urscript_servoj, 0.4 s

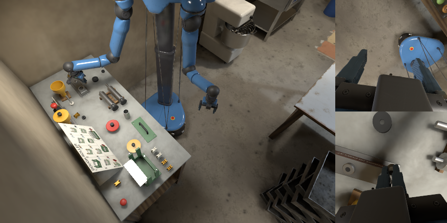R joints 52 17 83 -11 -110 130, 310 -573 124, -25 3 -97, 9 100 1, 9. L joints 40 2 113 0 -115 -40, 351 441 174, 0 0 -100, 0 -100 0, 94. Torso joints 833. Base. Camera 1135 342 1380, -50 -12 -86, -26 97 1
servoj([0.9069, 0.3038, 1.4404, -0.1890, -1.9215, 2.2738]) # right
rq_move(230) # right
servoj([0.6945, 0.0336, 1.9781, 0.0004, -2.0109, -0.6937]) # left
rq_move(0) # left
set_torso([0.833])
set_base([0.000, 0.000, 0.0000])

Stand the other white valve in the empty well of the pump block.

servoj([0.8787, 0.4377, 1.2001, -0.1854, -1.8024, 2.2829]) # right
rq_move(254) # right
servoj([0.6977, 0.0331, 1.9785, 0.0014, -2.0106, -0.6964]) # left
set_base([0.000, 0.000, 0.0002])
